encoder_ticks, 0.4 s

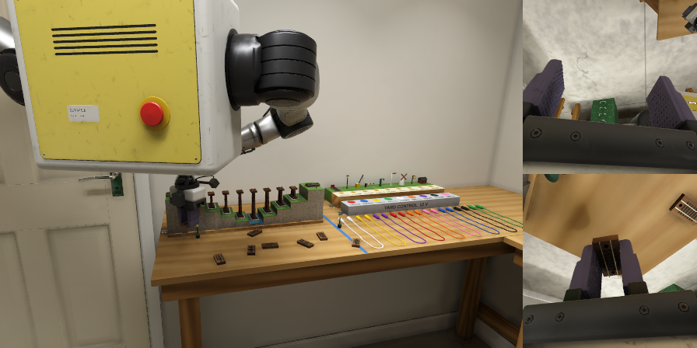R joints 77 3 -116 109 -112 70 -46, 311 66 96, -1 0 -100, -36 -93 0, 23. L joints 16 125 11 116 133 -98 28, 302 409 602, 0 0 -100, 0 -100 0, 94. Torso joints 653. Base. Camera -502 -285 444, 96 16 -24, 16 -99 0
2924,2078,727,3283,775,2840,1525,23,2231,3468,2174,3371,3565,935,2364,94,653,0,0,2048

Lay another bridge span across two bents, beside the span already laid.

2961,2115,838,3149,890,2889,1683,0,2231,3468,2174,3370,3565,935,2363,94,653,0,0,2048
